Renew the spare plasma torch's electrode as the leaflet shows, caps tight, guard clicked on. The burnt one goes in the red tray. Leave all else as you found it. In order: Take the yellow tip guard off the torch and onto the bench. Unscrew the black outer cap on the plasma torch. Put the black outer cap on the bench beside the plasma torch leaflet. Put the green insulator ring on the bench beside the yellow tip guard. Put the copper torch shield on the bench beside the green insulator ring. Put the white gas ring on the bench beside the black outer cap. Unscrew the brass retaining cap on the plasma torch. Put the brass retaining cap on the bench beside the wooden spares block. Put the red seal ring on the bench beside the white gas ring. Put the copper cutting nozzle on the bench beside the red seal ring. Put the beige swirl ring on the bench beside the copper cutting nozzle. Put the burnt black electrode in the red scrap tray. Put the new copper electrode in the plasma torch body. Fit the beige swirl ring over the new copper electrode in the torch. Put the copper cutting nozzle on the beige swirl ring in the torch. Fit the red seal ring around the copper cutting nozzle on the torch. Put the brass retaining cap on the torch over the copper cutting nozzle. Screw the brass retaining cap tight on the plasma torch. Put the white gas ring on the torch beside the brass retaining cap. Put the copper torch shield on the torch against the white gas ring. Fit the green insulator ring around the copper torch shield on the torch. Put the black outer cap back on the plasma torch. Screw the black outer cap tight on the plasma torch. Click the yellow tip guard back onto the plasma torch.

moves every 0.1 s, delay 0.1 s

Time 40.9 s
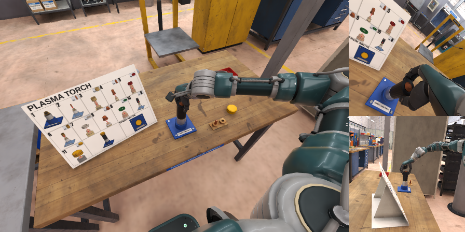C553 R508624358500600500459500591035t513520624i524572625m505570625r490543556l478541551e596560309 E476553

R500499499500493500500t502533489i498483495m501485494e503496497
R499499498500484500500t501529491i498484496m501486495
R499500497499474500500t501527492i498486496m501487495e508492493
R500500497499467500500t501525493i498487497m500488496
R500500497500463500500t502523494
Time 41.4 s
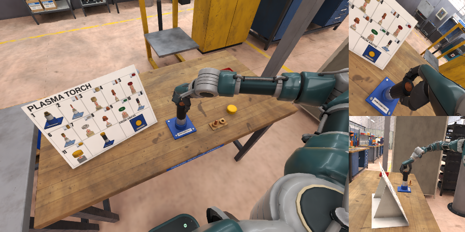C553 R508624357500600500441500581036t513520624i525572625m506571625r490543556l478541551e598558307 E476553

R500500497500463500500t502522494m500488496
R500500497499464500500t502521495i497487497
R500500498499464499500t502520495
R500500497499461500500e487501513
R501500497499458500500
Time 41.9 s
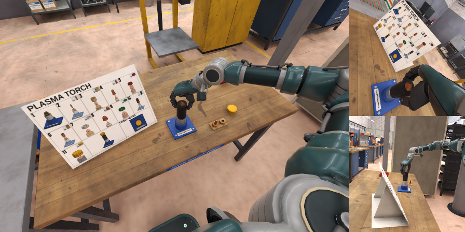C553 R508624357500600500404500530036t513521624i524572625m507571625r490543556l478541551e598557308 E476553

R501500497499454500500t502519495i498487497m500489497
R501500497499449499500e469507525
R501500497499446499500t502519496
R501500497499445499500e459503527
R501500497499446499500
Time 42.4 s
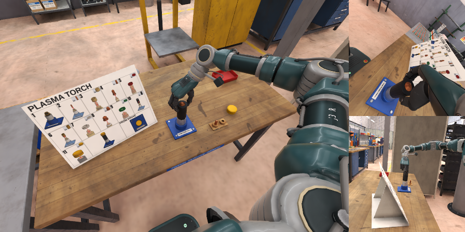C553 R508624357499600500419500441037t514520624i524572625m506571625r490543556l478541551e582560321 E476553

R502500498499446499500
R502500498499446499500e455500520
R502499498500446498500t504520496i498488497m500489497
R502499498500446498500
R502500499500446498500e469495509
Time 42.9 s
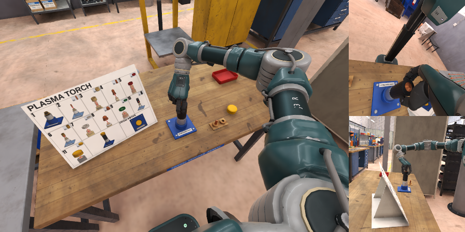C553 R508624357499600500501500400037t513520624i524572625m506571625r490543556l478541551e562560330 E476553

R501499499500459499500
R501499500500479499500
hold
hold
Rt505520496i499489498m500491497
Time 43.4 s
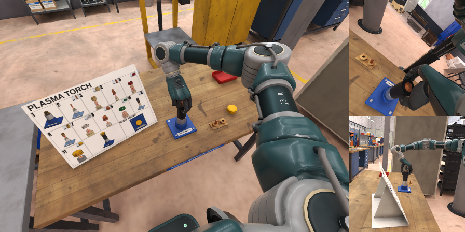C553 R508624357499600499547500412037t513520624i523572625m506571625r490543556l478541551e557558332 E476553

R501499500501501499500t502510499i499495499m500495499
R501499499501502499500t500499500i499500500m501500500
R501499499501504499500i500501500m500501500
R500499499500508499500t500498500i500502500m500501500
R499499499500521499500t501498500i500502500m500502500
R499500499500535500500t501497500i500503500m500502500
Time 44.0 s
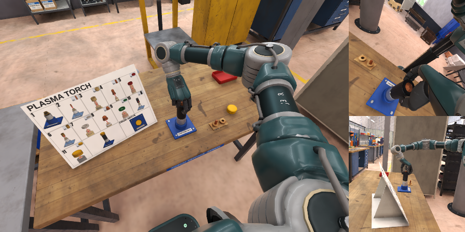C553 R508624357500600500542500409041t513517624i523574625m506573626r490543556l478541551e557558331 E476553

R500500498501546500500t501495500i500507500m500508500r500499502l501498502e524503493
R500499498501553500500t501496500i500505500m500508499r500498506l500498505
R500499498500556500500i500504500m500505500r500499504l501498505
R500500498500556501500t501499500r500499503l500499503e543501481
R499499498501556501500r500498503l500500502
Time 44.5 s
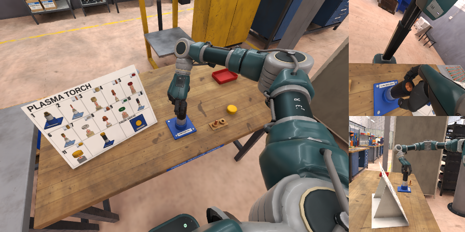C553 R508624357501600500463500407053t514513624i523580625m506582625r490541561l478539555e570561327 E476553

R499499498501556500500r500498504l500500502
R499499498500556500500e541493473
R499499498501555501500r500500502l501500502
R499499498501550501500r500501501
R499499498501544501500r500501501l500500502
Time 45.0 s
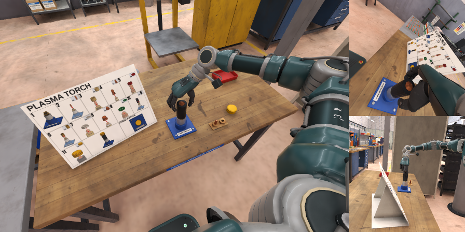C553 R508624357501600500401501489054t515512624i523581625m506582626r490539565l479539558e594557312 E476553

R499499498501540500500l500500501
R498499498501537500500
R498500498501536500500
R499499498501535501500
R499499498500537501500
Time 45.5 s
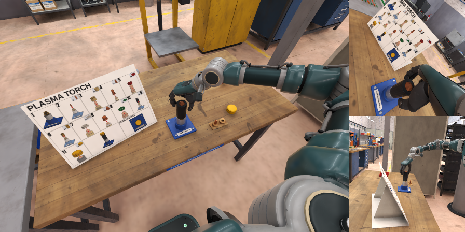C553 R508624357501600500413501549054t515512624i523581625m506582626r490540566l479539559e598555307 E476553

R499499498500538500500
R498499499501540500500
R499499500501546500500
R499499500501553500500e471506525
R499499499501556499500
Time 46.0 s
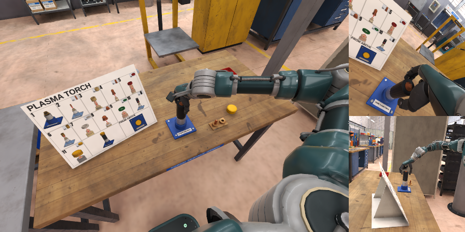C553 R508624357500600499465500594054t515512624i523581625m506582626r490540566l479539559e595558311 E476553

R498500499500557499500
R499500499500557499500e455511528
R500499498500551499500
R500499497500532498500
hold
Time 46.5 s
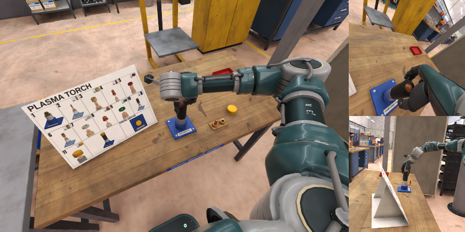C553 R508624357499600501563500578054t515512624i523581625m506582626r490540566l479539559e573564325 E476553

hold
hold
Rt500503500i500497500m500496500
Rt500505500i500495500m500495500
Rm500494500
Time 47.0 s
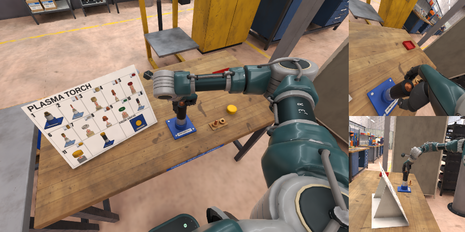C553 R508624357500600500566500575053t515513624i523580625m506581626r490540566l479539559e572564326 E476553

Rt500505500i500495500m500494500
Rt500504500i500495500m500494500
Rt500504500i500495500m500494500
Rt500499500i500495500m500499500
Rt501506499i500498500m500497499
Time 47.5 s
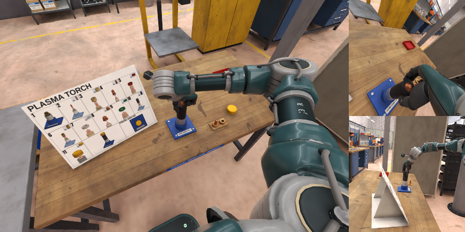C553 R508624357501600500566500575040t515517625i524572626m506572626r490540566l479539559e572564326 E476553

Rt501515497i500495498m500493497r500500498l500501498
Rt502523495i499491498m500490496r500500497l501500497
R499499499500498500500i499490498l501501497
R499499499500492501500t502522495i499489498m500489497r500500497l501501497
R500499499500482501500r500500497e516493493
R500499499500466500500l500500498
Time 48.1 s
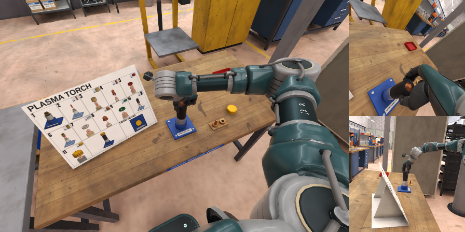C553 R508624357500600500557500582037t515520624i524572625m506571625r490540561l479540555e575563324 E476553

R499499499500454500500r500500497l500500498
R499499499500448500500
R499499499500446500500r500501497l500501498e540490471
R499500498500447501500
R500500498499449501500
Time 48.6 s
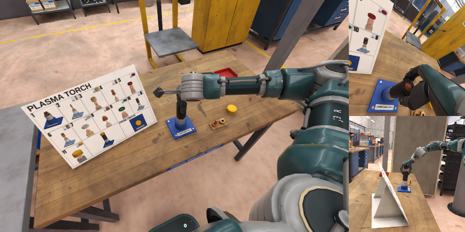C553 R508624357501600500481500598037t516520624i524572625m506571625r490541558l479541553e590559315 E476553

R500500498499455501500t501522495r500501499l500501498e519488483
R500500498499460501500e510484492
R500500498499464500500
R500500498500466500500r499501499
R500500498500466500500
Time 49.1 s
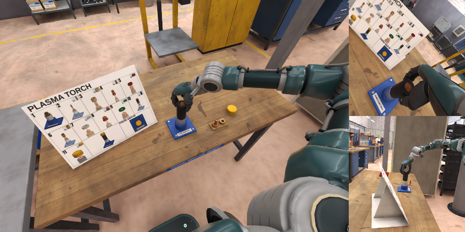C553 R508624357501600500419501559037t516520624i524572625m506571625r490542557l478542551e598553308 E476553

R500500498499466500500
R500500498499464500500
R500500498499461500500e486503514
R500500498499457500500
R500500498500452500500
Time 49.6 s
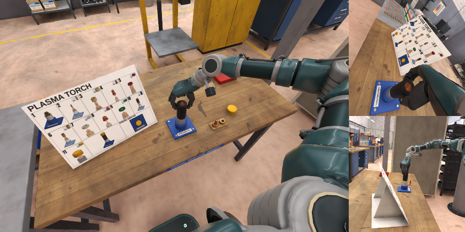C553 R508624358500600500400500499037t516520624i524572625m506571625r490542556l478542550e595554311 E476553

R500500497500448500500e465506527
R500500497499446499500
R500500498499445499500
R501500498500446499500e454503525
R501500498500446499500
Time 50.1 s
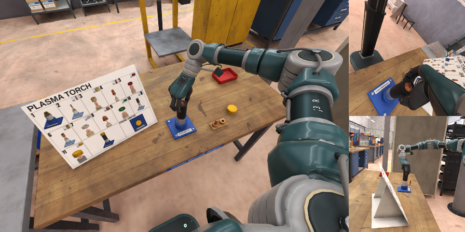C553 R508624357499600500449499414037t515520624i524572625m506572626r490542556l478542550e574557325 E476553

R501500498500446499500
R500500499500446499500e461498513
R500499499500447499500
R500499499500453499500
R500499499500472499500
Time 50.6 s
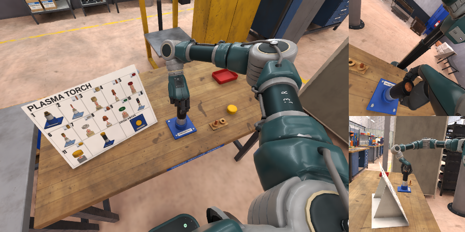C553 R508624357500600499538499408037t515520624i524572625m506572626r490542556l478542550e557556331 E476553

R500499499500490500500
hold
hold
Rt501514498i499493499m500493498
R500499499501502500500t500503500i500498500m500498500
R500499499501504500500t500499500i500501500m500501500
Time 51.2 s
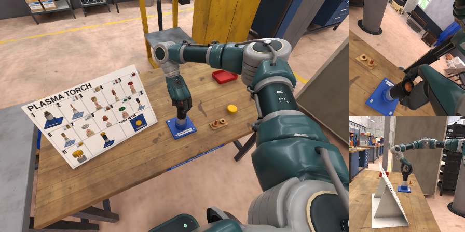C553 R508624357500600499546499411037t515520625i524572625m506572626r490542556l478542550e556556332 E476553

R500499499501509500500t500499500i500502500m500501500e500498501
R500500499500521500500t501499500i500502500m500502500
R500499499500535500500t501498500i500503500m500502500
R500500498501547500500t501494500i500506500m500507500r500499502l500499501e525503493
R499500498501553500500i500506500m500508499r501497503l501498505
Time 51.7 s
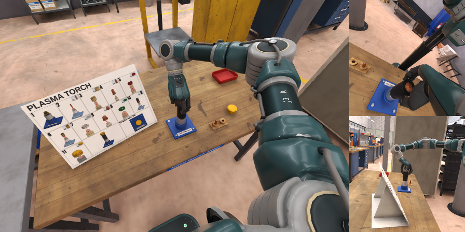C553 R509623357500600499520499402042t515517625i524575626m506575626r490542556l478542550e559556331 E476553

R499500498500555500500t500497500m500505499r500499506l500498504
R499500498500556501500r500499504l501498504e542502482
R499499498501556501500r500500503l500499504
R500499498501556501500m501499500r500500502l501500504
R500499498501556501500r500500502e542496473
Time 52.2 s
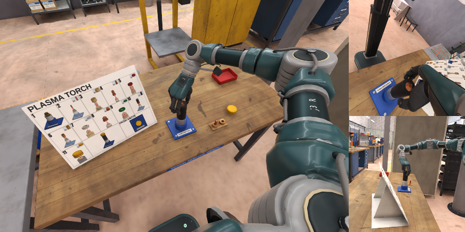C553 R508625357501600500424500435053t515513625i524580626m506581625r490540562l478539557e583557320 E476553

R499499499501555500500r500500502
R498499498501550501500r500500502l500500501
R498499498501543501500r500500502
R499499498501539500500
R499499499501537500500e510493489
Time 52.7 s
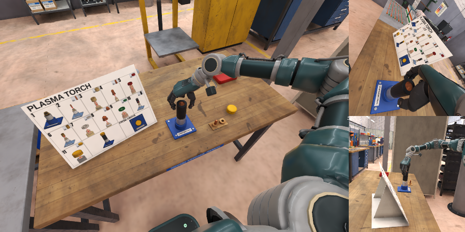C553 R508624357501600499402501518053t515513625i524581626m507581625r490540565l479539559e596553310 E476553

R499499498501535501500
R498499498500534501500
R499499498500535500500
R499499499500537500500
R499499499501538500500
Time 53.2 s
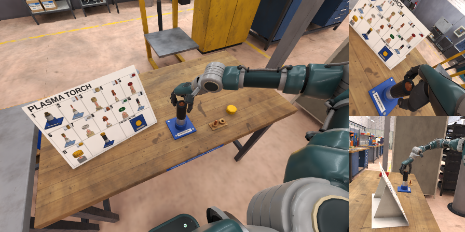C553 R508625357500600499431501572053t515513625i524581626m507581625r490540566l479539559e598553308 E476553

R499499499501543500500
R498499499501550500500
R498499499501555499500e464504530
R498499499500557499500
R499499499500557499500e453503530
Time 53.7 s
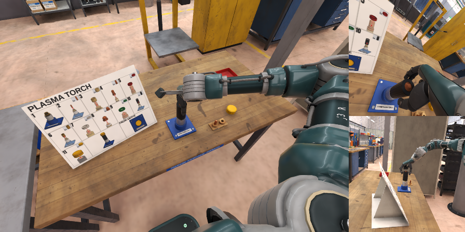C553 R508624357499600500508500600053t515513625i524581626m507581625r490540566l479539559e584555320 E476553

R500499499500555499500
R500499498500538499500
R500500497499517499500
R501500497499504499500
hold
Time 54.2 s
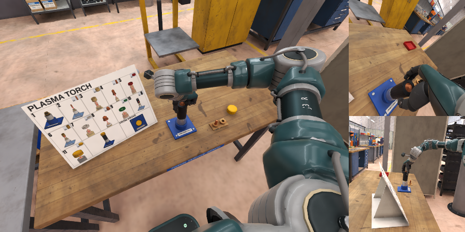C553 R508624357499600500566501575053t515513625i524581626m507581625r490540566l479539559e572558326 E476553

hold
hold
Rt500504500i499495500m500496500
R499499499t500505500m500495500
Ri500495500
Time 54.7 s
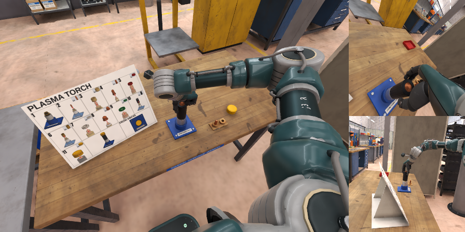C553 R508624357500600500566500575051t515513625i524580626m507580625r490540566l479539559e572558326 E476553

Rt500504500i500495500m500495500
Rt500504500i500494500m500495500
Rt500504500i500494500m500495500
Rt500502500i500498500m500499500
Rt501510498i499495499m499496499r500500499l500500499
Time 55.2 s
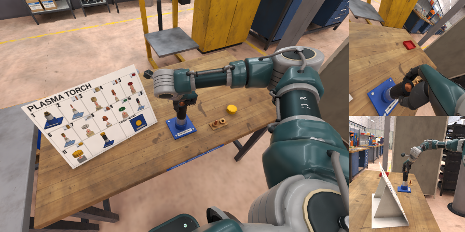C553 R508624357500600499566501575040t515518625i524572626m507573625r490540566l479539559e571558326 E476553

Rt501519496i499491498m499493498r500500497l500500497
Rt502523494i499489497m499491497l501500497
R500499498500497500500m500491497r500500497
R500499499500490500500t502523495i499487497m500489497r500500497l501501498
R499499499500479500500l501500498
R499499499500464500500r500500497l500500498e530493485
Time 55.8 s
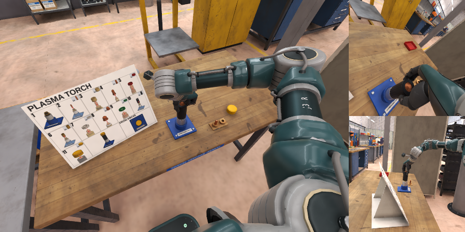C553 R508624357500600499559501581037t516520624i524572625m506572625r490540561l479540556e575557325 E476553

R499499499500452500500t501523494r500500497l500500498
R500499499500447500500
R500500499500446500500r500501498l500501498
R500500498500447501500e536495471
R500500498500450501500
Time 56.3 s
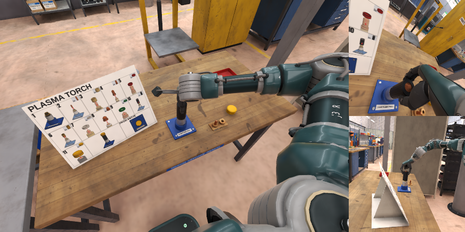C553 R508624357501600499486501599037t515520624i524571625m506571625r490540558l479540553e590556315 E476553

R500500498500456501500i498487497r499501499l500501499
R500500498499461501500
R500500498499464500500
R500500499499466500500r500502499
R500500499499467500500
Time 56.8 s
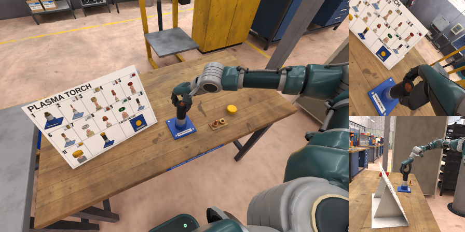C553 R508624357501600500421501561036t515520624i524572626m506572625r490541557l478542552e598553308 E476553

R501501499499466501500
R501501499499464500500
R500500498499463500500
R500500498499460500500t499522495e480498519
R500500499499454500500
